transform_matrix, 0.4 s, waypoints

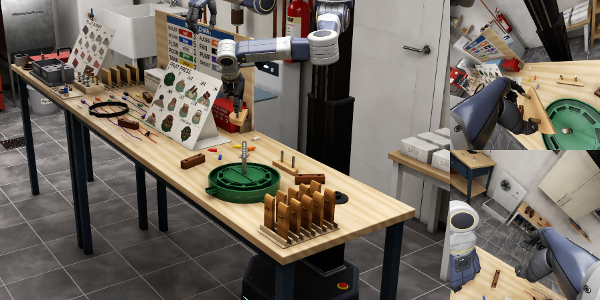R 492 26 535, 0 0 -100, 100 0 0, 41, tips 15 19 124, 24 75 125, 6 75 125, -10 40 66, -21 39 60. L 423 130 282, -1 0 -100, 68 73 -1, 48, tips 15 -4 125, 15 -90 126, 6 -45 63, -10 -43 56, -22 -42 51. Base. Camera 1638 1921 979, -50 -78 -37, -84 55 -1
right matrix: 0.000 1.000 -0.003 0.492 1.000 0.000 -0.001 0.026 -0.001 -0.003 -1.000 0.535; gripper: 0.041; thumb: 0.015 0.019 0.124; index: 0.024 0.075 0.125; middle: 0.006 0.075 0.125; ring: -0.010 0.040 0.066; little: -0.021 0.039 0.060
left matrix: -0.730 0.683 -0.011 0.423 0.683 0.730 0.000 0.130 0.008 -0.008 -1.000 0.282; gripper: 0.048; thumb: 0.015 -0.004 0.125; index: 0.015 -0.090 0.126; middle: 0.006 -0.045 0.063; ring: -0.010 -0.043 0.056; little: -0.022 -0.042 0.051
base: 0.000 0.000 0.000

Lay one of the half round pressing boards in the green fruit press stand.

right matrix: 0.000 1.000 -0.002 0.492 1.000 0.000 -0.001 0.026 -0.001 -0.002 -1.000 0.535; gripper: 0.042; thumb: 0.015 0.018 0.124; middle: 0.006 0.076 0.125; ring: -0.010 0.041 0.066
left matrix: -0.968 0.251 -0.012 0.458 0.251 0.968 -0.008 0.175 0.009 -0.011 -1.000 0.295; gripper: 0.033; thumb: 0.015 -0.015 0.125; index: 0.015 -0.079 0.126; middle: 0.006 -0.044 0.062; ring: -0.010 -0.042 0.056
